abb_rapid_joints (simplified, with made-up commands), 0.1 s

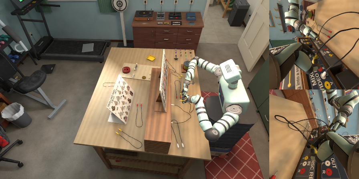R joints 70 67 -52 130 84 -47 -1, 476 -49 140, 42 24 -88, -1 97 25, 2, tips 14 28 91, 15 48 92, 5 38 53. L joints 93 73 -60 133 87 -60 7, 495 80 210, 61 2 -79, -2 100 1, 2, tips 15 -28 90, 16 -48 92, 5 -38 53. Torso joints 173. Base. Camera 721 998 1413, 14 -64 -76, -99 -14 -6
T_ROB_R: MoveAbsJ [70.5,66.6,-52.2,130.2,84.1,-46.5,-1.3], v10, fine, tool0;
T_ROB_R: g_MoveTo 2.3;
T_ROB_R: Set_thumb [14.2,27.9,90.9];
T_ROB_R: Set_index [15.3,47.8,91.8];
T_ROB_R: Set_middle [5.2,37.9,52.6];
T_ROB_L: MoveAbsJ [92.7,73.1,-60.5,133.2,87.3,-60.2,6.9], v10, fine, tool0;
T_ROB_L: g_MoveTo 2.4;
T_ROB_L: Set_thumb [14.9,-27.9,90.4];
T_ROB_L: Set_index [16.2,-48.1,91.8];
T_ROB_L: Set_middle [5.2,-37.7,52.5];
Set_torso [173.3];
Set_base [0.0,0.0,0.0];

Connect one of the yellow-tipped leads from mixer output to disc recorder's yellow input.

T_ROB_R: MoveAbsJ [67.7,60.1,-54.4,125.6,80.8,-44.1,-3.2], v300, fine, tool0;
T_ROB_R: g_MoveTo 0.0;
T_ROB_R: Set_thumb [15.2,37.9,85.9];
T_ROB_R: Set_index [17.3,38.8,85.8];
T_ROB_R: Set_middle [5.2,38.0,52.6];
T_ROB_L: MoveAbsJ [96.9,63.2,-63.3,128.3,87.6,-64.9,14.4], v400, fine, tool0;
T_ROB_L: g_MoveTo 0.0;
T_ROB_L: Set_thumb [16.9,-33.9,88.3];
T_ROB_L: Set_index [17.2,-41.1,87.8];
T_ROB_L: Set_middle [5.2,-37.5,52.9];
Set_base [0.2,0.0,0.0];
